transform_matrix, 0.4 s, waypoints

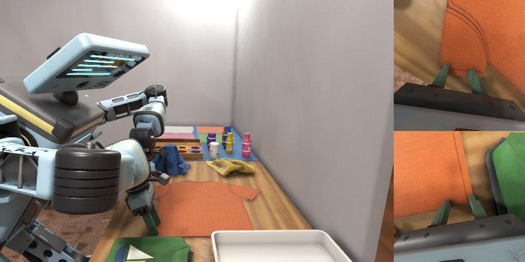R 427 -129 17, 35 0 -94, -1 -100 0, 46. L 365 108 15, 5 2 -100, 45 -89 0, 46. Base. Camera 518 -820 455, 3 98 -22, 100 -3 2
right matrix: 0.936 -0.007 0.352 0.427 -0.006 -1.000 -0.002 -0.129 0.352 0.000 -0.936 0.017; gripper: 0.046
left matrix: 0.893 0.448 0.051 0.365 0.447 -0.894 0.022 0.108 0.056 0.003 -0.998 0.015; gripper: 0.046
base: 0.000 0.000 0.000

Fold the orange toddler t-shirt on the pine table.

right matrix: 0.936 -0.007 0.351 0.427 -0.006 -1.000 -0.002 -0.129 0.351 0.000 -0.936 0.016; gripper: 0.039
left matrix: 0.893 0.448 0.053 0.365 0.447 -0.894 0.023 0.108 0.058 0.004 -0.998 0.013; gripper: 0.039
